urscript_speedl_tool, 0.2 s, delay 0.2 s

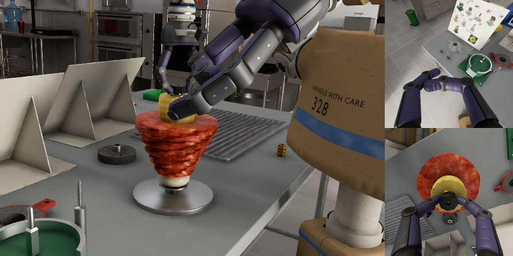R -23 153 867, 1 100 0, -83 1 -55, 30, tips 0 -25 146, 0 22 146. L -10 65 321, -72 66 -21, -28 -1 96, 0, tips 0 -29 105, 0 -25 146. Base. Camera 1267, 2 27 96, 100 -6 0

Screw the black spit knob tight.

speedl(in_tool([-0.002, 0.000, 0.000, -0.02, -0.01, 0.11]), a=5) # right
rq_move(231) # right
set_thumb([0.000, 0.000, 0.000]) # right
set_index([0.000, 0.011, 0.013]) # right
speedl(in_tool([0.000, 0.003, -0.004, 0.00, 0.00, 0.00]), a=5) # left
rq_move(255) # left
set_thumb([0.000, 0.000, 0.000]) # left
set_index([0.000, 0.000, 0.000]) # left
set_base([0.000, 0.000, 0.00])
